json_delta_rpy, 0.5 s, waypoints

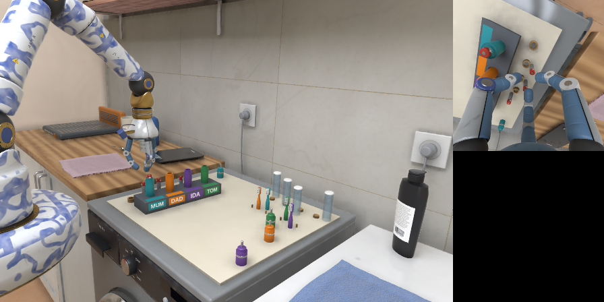R 481 158 112, -2 -1 -100, 16 99 -1, 27, tips 0 -21 146, 19 11 146, -19 11 147. Base. Camera -28 -754 441, 66 70 -26, 73 -68 3

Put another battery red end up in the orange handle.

{"arm": {"position": {"x": 2.9, "y": 8.5, "z": -55.2}, "rotation": {"roll": 0.6, "pitch": -0.3, "yaw": 0.5}, "thumb": {"thumb_x": 0.0, "thumb_y": -0.1, "thumb_z": 0.0}, "index": {"index_x": 0.2, "index_y": 0.0, "index_z": 0.0}, "middle": {"middle_x": -0.1, "middle_y": 0.0, "middle_z": 0.0}}, "base": {"forward": -0.1, "left": 0.2, "turn_left": 0.0}}
